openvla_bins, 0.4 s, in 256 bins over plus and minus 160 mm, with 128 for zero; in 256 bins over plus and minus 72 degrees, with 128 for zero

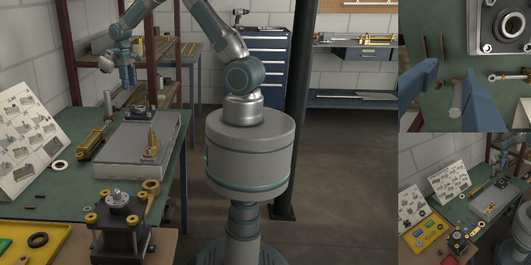R -335 -211 1540, 2 91 41, -38 39 -84, 44. Base. Camera 1441, 0 -91 -41

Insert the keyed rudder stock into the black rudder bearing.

103 124 137 127 63 99 125 128 128 128
